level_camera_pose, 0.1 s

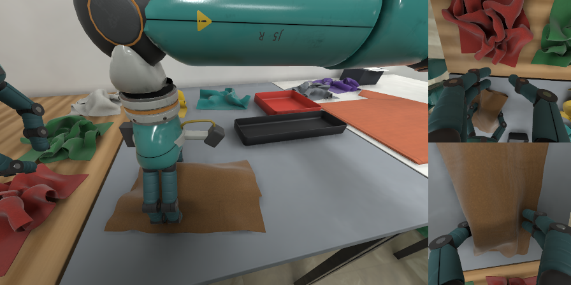R -70 231 164, 0 100 -1, 3 -1 -100, 77, tips 0 -47 146, 12 47 146, -12 48 146. L -263 143 160, 0 100 -1, -21 1 98, 30, tips 0 24 145, 12 -23 147, -12 -23 147. Base. Head -12 38. Camera 248, 0 61 79, 100 0 0
R483558291500600499503499400077t500500500i500500500m500500500 L434536290500600499479501598030t500500500i500500500m500500500 B500500500 E500500

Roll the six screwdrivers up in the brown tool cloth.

R483558291500600499503499400076i500499500m500499500 Li500500499m500499500
